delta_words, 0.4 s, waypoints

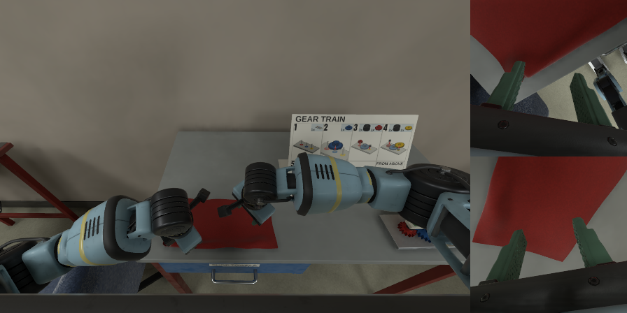R 39 539 297, -7 98 20, -65 -20 73, 55. L -136 539 227, -7 98 19, 64 19 -74, 55. Base. Head 0 45. Camera 1428, 0 71 71, 100 0 0

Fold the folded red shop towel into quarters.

R left 42 up 15 away 43 tipnear 4 ccw 24 tipright 4 open 11 L right 42 up 15 away 7 tipnear 5 ccw 23 tipright 4 open 11
